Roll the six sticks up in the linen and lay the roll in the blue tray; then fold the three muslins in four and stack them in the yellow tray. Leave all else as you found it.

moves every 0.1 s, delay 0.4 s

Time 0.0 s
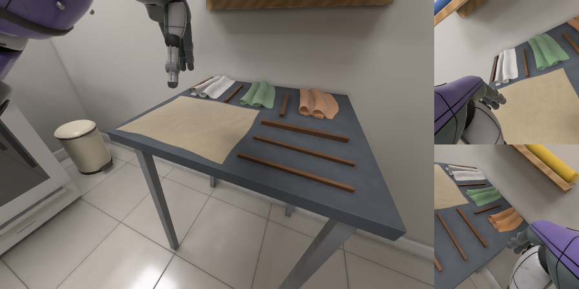C536 R582504287500600500504500600096t515488623i521606624m504606625r487607622e615488204 L487520333500600500496500400096t515512623i521394624m504394625r487393622e428518294 E503536

hold
R500499500 L500499500
R500495499e501496500 L500495499e500496499
R500490499e501492500 L500490499e501491498
R500486499e501486499 L500486499e501487497
R500483499e501481498 L500483499e502484496
R500479499e501477497 L500478499501500500500e503481495
R500475499501500500500e500474497 L500474499e504479495
R500472500e498472497 L500472500e506477495
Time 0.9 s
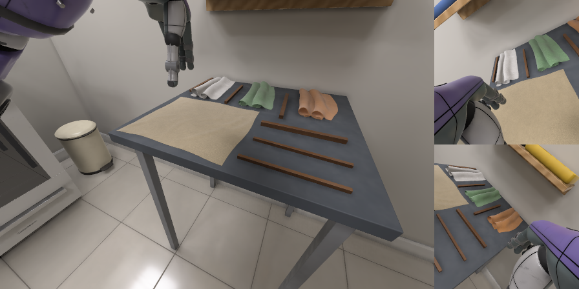C536 R579503284500600500505500600096t515488623i521606624m504606625r487607622e612487201 L484518330500600500495500400096t515512623i521394624m504394625r487393622e425515291 E503536

R500473500e498472498 L500473500e505478495
R500477500e499474498 L500477500e504479495
R500479500e500475497 L500479500e502480495
R500480500e500476497 L500480500e502481495
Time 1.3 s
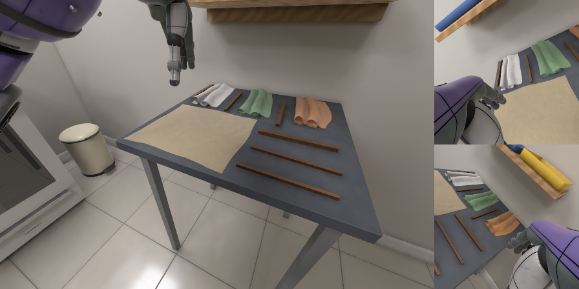C536 R579503286500600501506499600096t515488623i521606624m504606625r487607622e610487202 L484517333500600501494501400096t515512623i521394624m504394625r487393622e427517294 E503536

R500479500e499475497 L500478500e502479495
R500479500e499475497 L500479500e502480495
R500479500e499476498 L500480500e502480495
R500479500e499477498 L500480501e502481496
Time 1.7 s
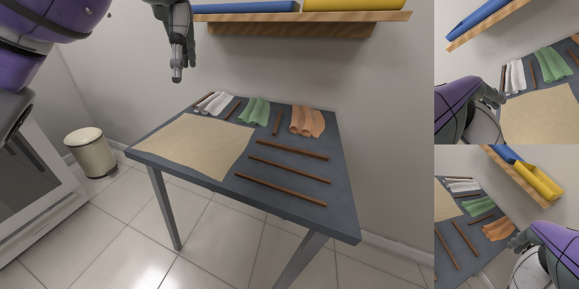C536 R579503289500600501506499600096t515488623i521606624m504606625r487607622e611486205 L485517336500600501494501400096t515512623i521394624m504394625r487393622e429518295 E503536

R500480500e499478498 L500480500e503481496
R500480500e499478498 L500480500e503481496
R500481500e499478499 L500481500e502482496
R500480501e499478499 L500480500e502481496
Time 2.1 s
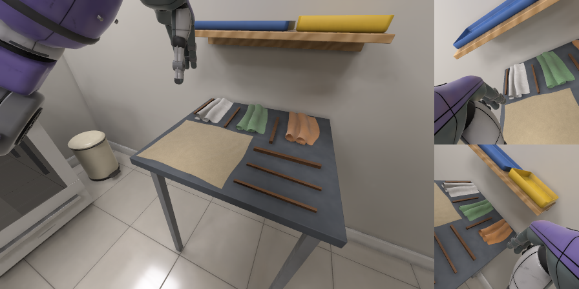C536 R581500291500600501506499600096t515488623i521606624m504606625r487607622e612482205 L486515338500600501494501400096t515512623i521394624m504394625r487393622e432516294 E503536

R500481501e499479499 L500481500e502482497
R500480500e499479499 L500480501e503481497
R500480500e499479499 L500479501e503481497
R500479500e499478499 L500479500e503481497
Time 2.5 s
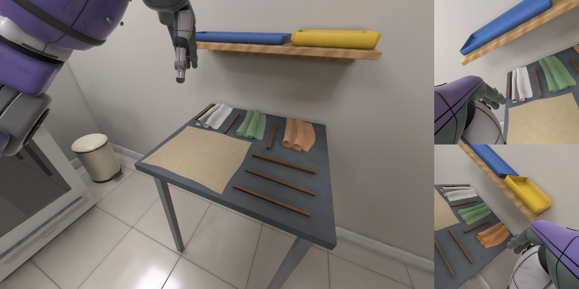C536 R578502294500600501506499600096t515488623i521606624m504606625r487607622e608483207 L484517341500600501494501400096t515512623i521394624m504394625r487393622e430519296 E503536

R500480500e499478499 L500480500e503482497
R500479500e499478499 L500479500e503481497
R500478501e499477499 L500478500e503480497
R500478500e499477500 L500479500e503480497
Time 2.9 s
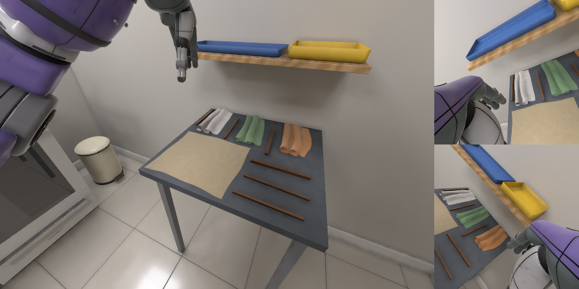C536 R576506298500600501505499600096t515488623i521606624m504606625r487607622e607486211 L482521345500600501495501400096t515512623i521394624m504394625r487393622e429523298 E503536

R500476500e498476499 L500476501e504478497
R500479500e499478499 L500479500e503480498
R500478501e499477500 L500478500e504480498
R500477501e499477500 L500477500e504479498
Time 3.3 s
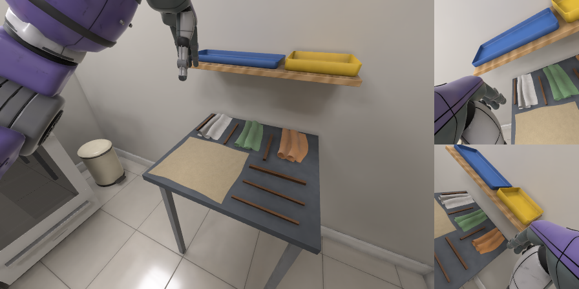C536 R579503298500600501505499600096t515488623i521606624m504606625r487607622e609482211 L484518344500600501495501400096t515512623i521394624m504394625r487393622e433521296 E503536

R500477500e499477500 L500478501e504480498
R500480500e500478499 L500481501e504482498
R500485501e501479499 L500485500e503485497
R500491501499500500500e501486500 L500491500
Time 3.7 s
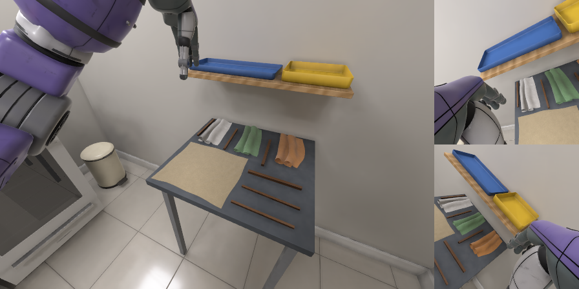C537 R580504301500600501506499600096t515488623i521606624m504606625r487607622e609483213 L485518348500600501494501400096t515512623i521394624m504394625r487393622e435522299 E503536

R500495501e501493501 L500495501499500500500
L500499501e503501500
Le505503501
hold
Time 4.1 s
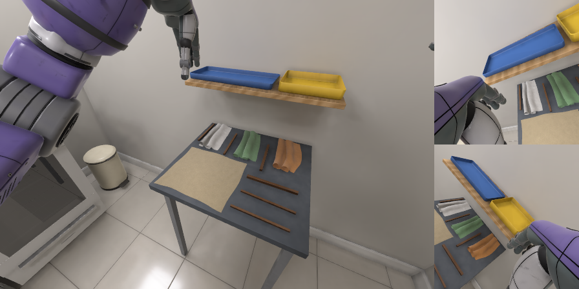C536 R576507303500600501506499600096t515488623i521606624m504606625r487607622e606485215 L482522351500600501494501400096t515512623i521394624m504394625r487393622e434526300 E503536

hold
hold
hold
B502503498
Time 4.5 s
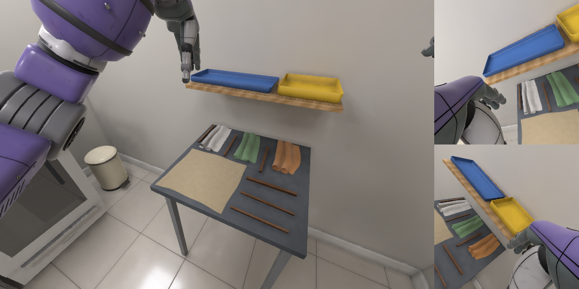C536 R577504305500600500505500600096t515488623i521606624m504606625r487607622e608481218 L483519352500600500495500400096t515512623i521394624m504394625r487393622e436523300 E503536

B505507494
B509512490
B513516487
B516521484
R500500501 B519525481
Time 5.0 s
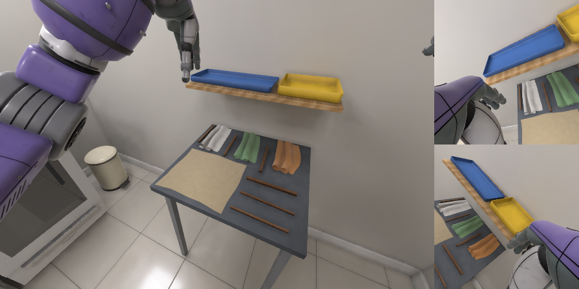C536 R578503305500600500505500600096t515488623i521606624m504606625r487607622e607481218 L483518352500600500495500400096t515512623i521394624m504394625r487393622e436523300 E503536

B521528478
B524530475
B526533472
B528535471
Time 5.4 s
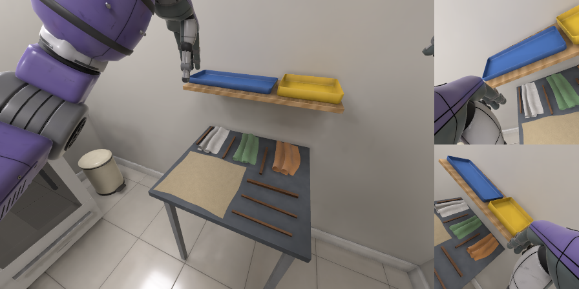C536 R577505307500600500506500600096t515488623i521606624m504606625r487607622e605483219 L483521354500600500494500400096t515512623i521394624m504394625r487393622e435525305 E503536

B529537470
B530538469
B530539469
B531539469
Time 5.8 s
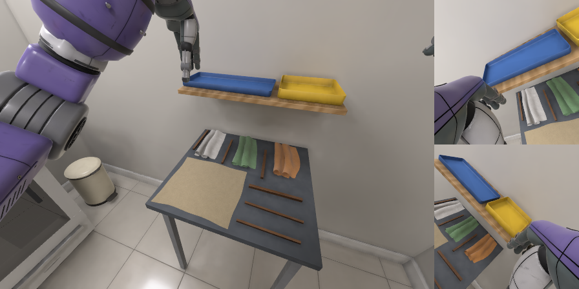C536 R576506307500600500506500600096t515488623i521606624m504606625r487607622e605484218 L482521354500600500494500400096t515512623i521394624m504394625r487393622e435526304 E503536

B530538469
B529536470
B527534472
B526533473
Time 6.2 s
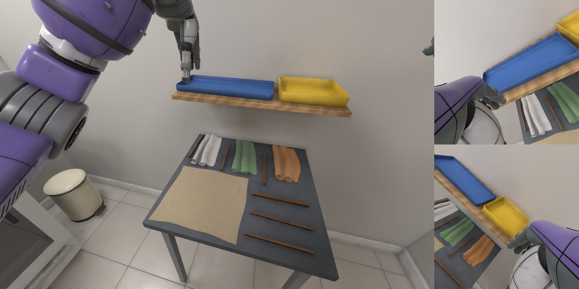C536 R583506305500600500506500600096t515488623i521606624m504606625r487607622e611483217 L489521353500600500494500400096t515512623i521394624m504394625r487393622e441526304 E503536

B523530476
B521528478
B519524481
B515520484
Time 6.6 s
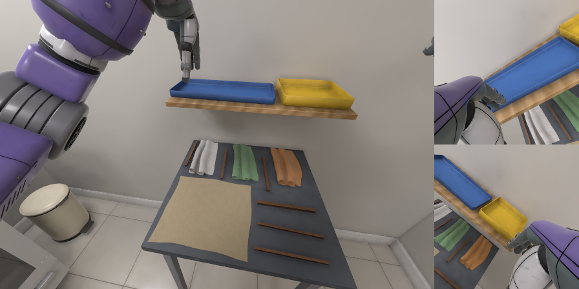C537 R579506304500600500507500600096t515488623i521606624m504606625r487607622e607484216 L485521352500600500493500400096t515512623i521394624m504394625r487393622e437526302 E503536

B511515488
B508511491
B505506495
hold
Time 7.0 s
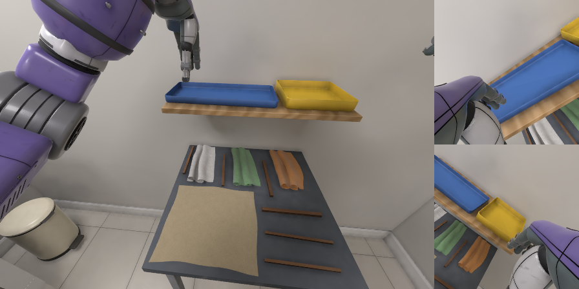C536 R585504304500600500506500600096t515488623i521606624m504606625r487607622e614482216 L490520352500600500494500400096t515512623i521394624m504394625r487393622e443524301 E503536

hold
hold
hold
hold
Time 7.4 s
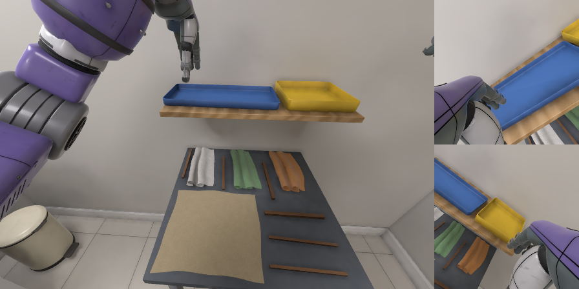C536 R582508304500600500505500600096t515488623i521606624m504606625r487607622e612486216 L488523351500600500495500400096t515512623i521394624m504394625r487393622e441528300 E503536

hold
hold
hold
E498500
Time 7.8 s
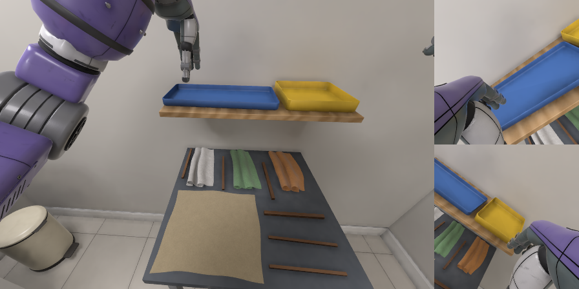C536 R582508304500600500505500600096t515488623i521606624m504606625r487607622e612486216 L488523351500600500495500400096t515512623i521394624m504394625r487393622e441528300 E503536

E491498
E485497
hold
hold
hold
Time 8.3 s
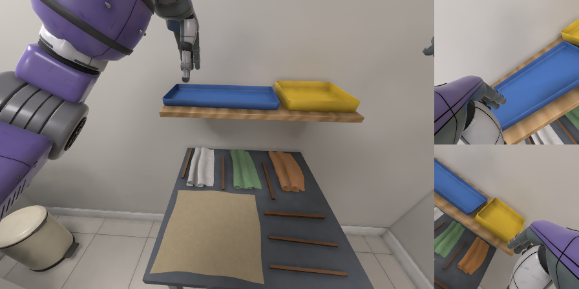C536 R582508304500600500505500600096t515488623i521606624m504606625r487607622e612486216 L488523351500600500495500400096t515512623i521394624m504394625r487393622e441528300 E503536

hold
hold
hold
hold
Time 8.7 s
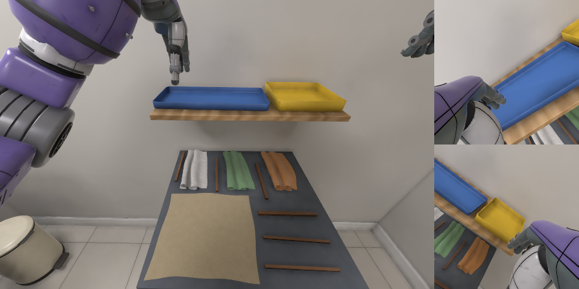C535 R571505310500600500499500600096t515488623i521606624m504606625r487607622e606483224 L474520351500600500501500400096t515512623i521394624m504394625r487393622e430525298 E500536

hold
Ri499500500m500495500r500499500
Ri497500500m500471496r500482501
Ri495500500m501447477r501452490
Rm502449460r502438461
Ri497500500m502471456r502458450
Rm501490473r502485463
Rr501498481
